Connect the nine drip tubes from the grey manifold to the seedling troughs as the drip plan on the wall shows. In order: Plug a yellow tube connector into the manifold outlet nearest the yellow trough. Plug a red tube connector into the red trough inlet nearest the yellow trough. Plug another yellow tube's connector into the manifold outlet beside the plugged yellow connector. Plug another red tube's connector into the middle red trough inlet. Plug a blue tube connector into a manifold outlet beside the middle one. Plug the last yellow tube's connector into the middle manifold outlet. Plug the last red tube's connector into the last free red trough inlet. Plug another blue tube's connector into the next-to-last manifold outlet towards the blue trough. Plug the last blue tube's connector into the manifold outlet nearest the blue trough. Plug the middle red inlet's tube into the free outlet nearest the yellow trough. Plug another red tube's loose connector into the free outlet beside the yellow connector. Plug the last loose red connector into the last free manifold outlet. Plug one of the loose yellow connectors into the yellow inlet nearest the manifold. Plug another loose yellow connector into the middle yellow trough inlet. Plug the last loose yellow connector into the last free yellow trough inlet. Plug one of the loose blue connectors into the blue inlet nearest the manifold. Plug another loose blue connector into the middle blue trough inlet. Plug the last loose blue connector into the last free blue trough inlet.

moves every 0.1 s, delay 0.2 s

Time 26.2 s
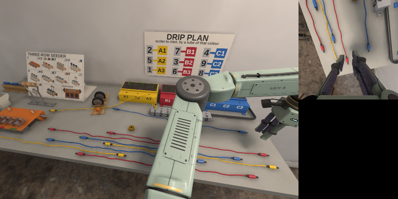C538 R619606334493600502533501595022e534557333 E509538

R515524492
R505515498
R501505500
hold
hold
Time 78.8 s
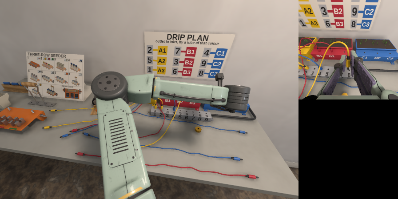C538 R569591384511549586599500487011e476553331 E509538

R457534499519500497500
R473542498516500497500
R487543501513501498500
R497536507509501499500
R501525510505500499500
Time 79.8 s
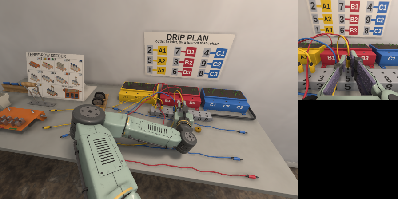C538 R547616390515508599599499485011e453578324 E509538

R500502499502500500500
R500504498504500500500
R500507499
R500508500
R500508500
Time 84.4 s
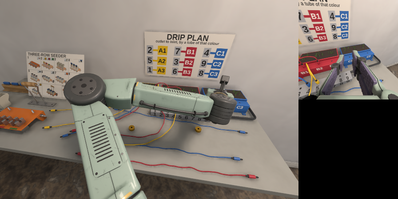C538 R582582374540540582590499457022e467551327 E509538

R538506496476464504500
R535510493476463500500e591501495
R532513490476464497500e578506489
R529519480473469493500e559516491
R527528466470476488500e536520497
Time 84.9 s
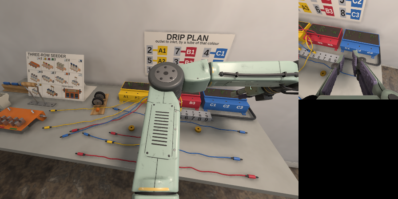C538 R604585372492577564599499513022e518548333 E509538

R518532456474477486500e508515502
R506530448480472486500e488508507
R494527444486468488500e473507511
R487525441489466490500e467509512
R484522442493467491500e467510511
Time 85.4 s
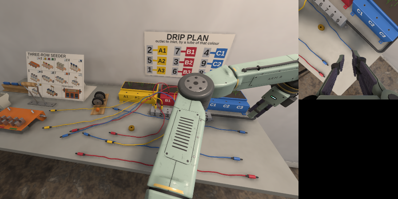C538 R615597355488598518583500556022e534555332 E509538

R483521441495468492500e468508509
R482520443496471492500e471507507
R483517450497476493500e476506505
R486516460498482495500e484504503
R490516472499488498500e494503501
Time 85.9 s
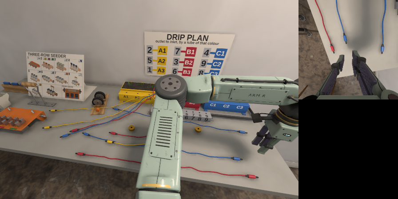C538 R608610321502600499532500595022e518559337 E509538

R494512484499494500500e496502501
R497506493
hold
hold
hold
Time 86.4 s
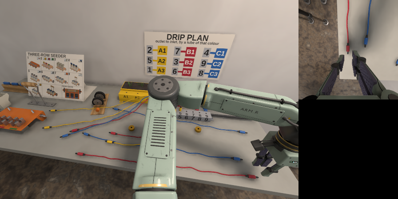C538 R603616307506600499512500599022e514560338 E509538

R488513501
R478526502501501499500
R483530502
R495526500
R501521499e502507501
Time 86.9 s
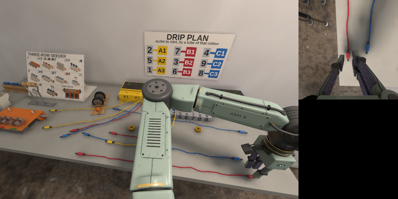C538 R598622308507600499513500599022e509563339 E509538

R502517499
R501509500
hold
hold
R500502500500500500478
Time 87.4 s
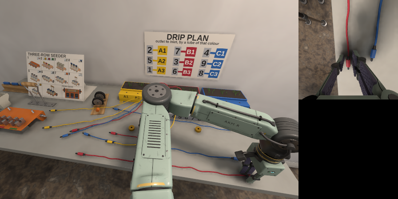C538 R598632308507600499513500599022e508567340 E509538

hold
hold
R500501499499500500500
hold
hold
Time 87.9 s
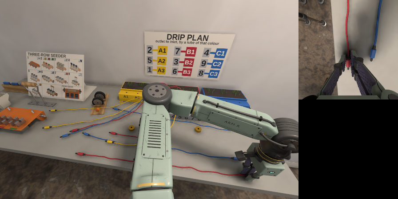C538 R597632308507600500513499599012e509567340 E509538

hold
hold
R500497500
R499479500
R498461501
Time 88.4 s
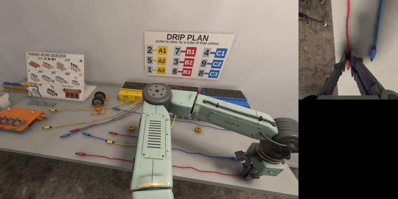C538 R597632308507600499513500599011e509567340 E509538

R499470500
R500488500e501491498
hold
hold
hold
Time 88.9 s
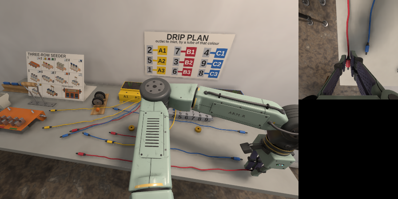C538 R597621308507600499513500599011e508562339 E509538

R499489502
R498476505
R496466513
R493462524e488484496
R488464537e482487496
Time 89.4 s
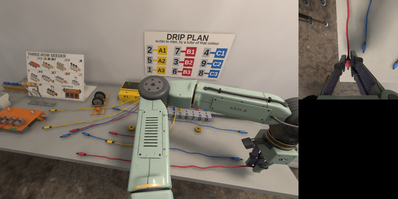C538 R597616309507600499513500599011e507560338 E509538

R485469546e480493497
R483476551500504500500e481498498
R482481554500509500500e483501499
R482486557500515500500e486505500
R482491556501519501500e494506501
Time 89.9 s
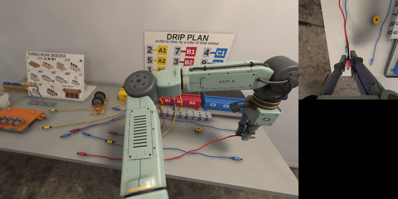C538 R589597332507600498518500598011e497555337 E509538

R481496557504523507500e504495499
R481499558508526513500e514478495
R482501557513528519500e521476494
R483502555518529522500e521481495
R485505549523528522500e512485495
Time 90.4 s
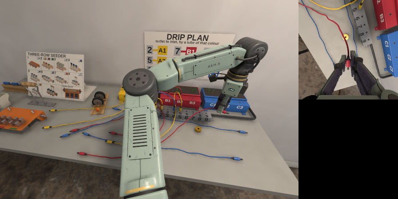C538 R579593363494600503555501584011e497553336 E509538

R487506545526527520500e502492497
R489507541528527519500e492496498
R491508539530527517500e484497498
R492510535532527513500e475507501
R494512532533526510500e468518503
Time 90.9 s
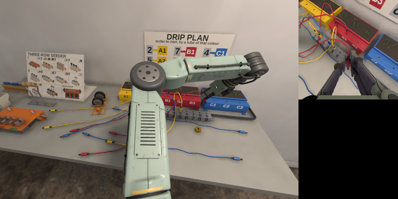C538 R571596388472581552588500547011e501547334 E509538

R497513528534525507500e468517501
R499514526534525504500
R501515521531524501500
R503517517526521499500
R504518515518515499500
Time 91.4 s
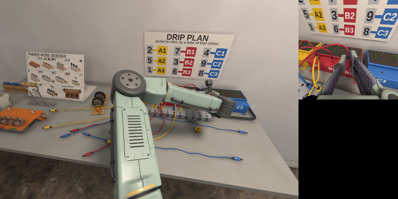C538 R568602403494536593600499507011e486554334 E509538

R504516513509508499500
R502510508
hold
hold
hold
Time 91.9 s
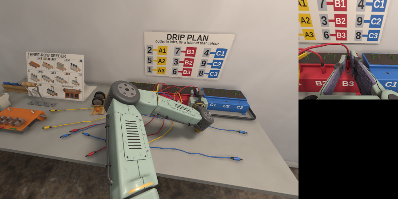C538 R569609411515508599599499485011e481563335 E509538

hold
R500503499502501500500
R500506498503501499500
R500508498503500499500
R500508499
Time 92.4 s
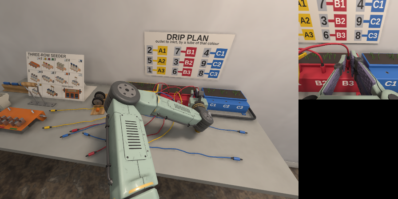C538 R569610411516507599599499484011e481563336 E509538

R500509500499500500500
R501508500
R501507501
hold
hold
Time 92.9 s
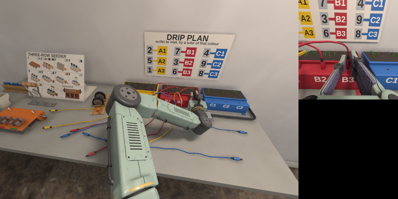C538 R569613411515505599599498485011e481567337 E509538

R500513501497500501500
R500520501496500501500e502503501
R500525501495500501500
R500529501494500501500
R500530501
R500526501
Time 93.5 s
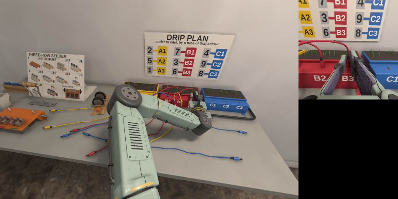C538 R569614411515505599599498485011e482568338 E509538

R500517501494501501500
R500509501495501501500
R500502500497500501500
R500497500499500501500
R500496500500500501500
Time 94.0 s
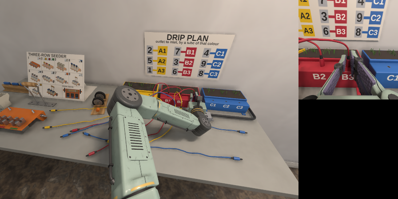C538 R569615411516505599599498484011e482568337 E509538

hold
R500496499501500500500
hold
hold
R500496499501500500511
hold
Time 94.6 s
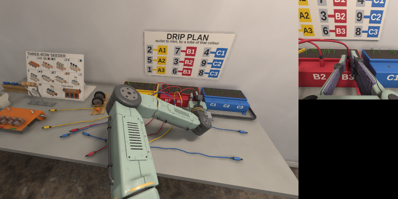C538 R569615410516506599599498484011e481567336 E509538

R500499499
hold
R500502499
R499501492
R497500483
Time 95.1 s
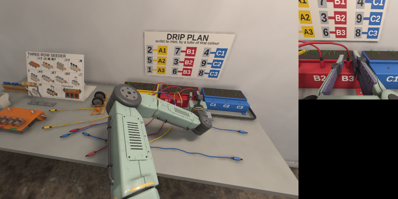C538 R569614410516505599599499484022e481567336 E509538

R496497475
R495492471e495491497
R497485476e495485496
R500478482499500500500
R504472477495501501500
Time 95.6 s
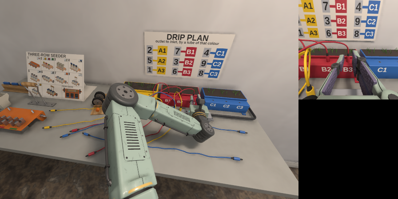C538 R568612400516505599599499484022e479565335 E509538

R508468467491502502500
R513470457486503503500e491484492
R518476451482504504500e493494496
R521484447479505504500e501503501
R522489445476503505500e513501505
